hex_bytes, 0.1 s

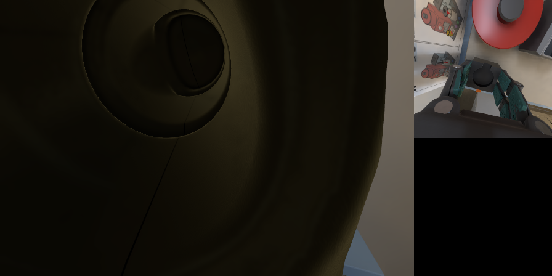R -335 289 675, 0 100 0, -26 0 -97, 56. Camera 341, 2 38 93, 100 -7 0

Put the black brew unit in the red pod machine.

8137FD7688008008009A3
